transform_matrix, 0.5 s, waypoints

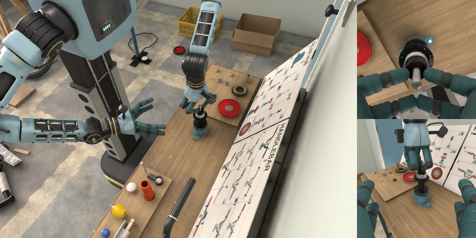R 319 -133 174, 63 76 -17, 77 -64 -1, 112, tips 19 -66 131, 19 66 131, -19 66 131, -19 -66 131. L 423 -8 134, 0 0 -100, -41 -91 0, 15, tips 19 16 109, 19 -16 109, -19 -7 105, -19 7 105. Base. Camera 706 -572 905, -33 51 -80, 88 48 -7
right matrix: 0.118 0.768 0.629 0.319 0.128 -0.640 0.758 -0.133 0.985 -0.008 -0.174 0.174; gripper: 0.112; thumb: 0.019 -0.066 0.131; index: 0.019 0.066 0.131; middle: -0.019 0.066 0.131; ring: -0.019 -0.066 0.131
left matrix: 0.914 -0.406 0.005 0.423 -0.406 -0.914 0.003 -0.008 0.003 -0.005 -1.000 0.134; gripper: 0.015; thumb: 0.019 0.016 0.109; index: 0.019 -0.016 0.109; middle: -0.019 -0.007 0.105; ring: -0.019 0.007 0.105
base: 0.000 0.000 0.000

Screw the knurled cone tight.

right matrix: 0.118 0.768 0.629 0.320 0.128 -0.640 0.758 -0.134 0.985 -0.009 -0.174 0.173
left matrix: -0.093 -0.996 0.000 0.442 -0.996 0.093 -0.001 0.003 0.001 0.000 -1.000 0.132; gripper: 0.000; thumb: 0.019 0.009 0.105; index: 0.019 -0.007 0.104; middle: -0.019 -0.006 0.104
